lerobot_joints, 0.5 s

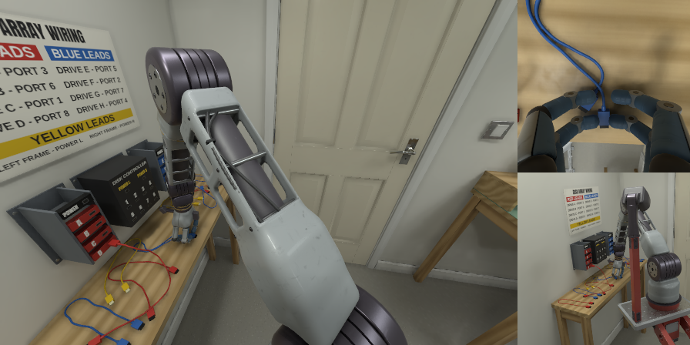R joints -1 43 106 9 26 39, 840 24 825, 7 7 -99, 69 -72 0, 18, tips 19 -17 130, 18 17 131, -18 14 128, -18 -14 128. Torso joints 419. Base. Camera 276 132 1414, 65 -56 -51, -65 -76 0
{"j1.pos": -0.7, "j2.pos": 43.3, "j3.pos": 106.5, "j4.pos": 9.1, "j5.pos": 26.2, "j6.pos": 38.6, "grip.pos": 14, "thumb_x.pos": 18.8, "thumb_y.pos": -17.0, "thumb_z.pos": 130.1, "index_x.pos": 18.4, "index_y.pos": 17.2, "index_z.pos": 130.6, "middle_x.pos": -18.4, "middle_y.pos": 14.2, "middle_z.pos": 128.3, "ring_x.pos": -18.4, "ring_y.pos": -14.1, "ring_z.pos": 128.3, "t1.pos": 418.9, "forward.pos": 0.0, "left.pos": 0.0, "turn_left.pos": 0.0}

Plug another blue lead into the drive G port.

{"j1.pos": -3.8, "j2.pos": 46.4, "j3.pos": 100.4, "j4.pos": -4.2, "j5.pos": 35.5, "j6.pos": 47.2, "grip.pos": 16, "thumb_x.pos": 17.8, "thumb_y.pos": -18.4, "thumb_z.pos": 131.0, "index_x.pos": 18.4, "index_y.pos": 18.0, "index_z.pos": 130.6, "middle_x.pos": -18.4, "middle_y.pos": 13.6, "middle_z.pos": 127.9, "ring_x.pos": -18.4, "ring_y.pos": -13.4, "ring_z.pos": 127.0, "t1.pos": 418.8, "forward.pos": -0.2, "left.pos": -0.1, "turn_left.pos": 0.0}
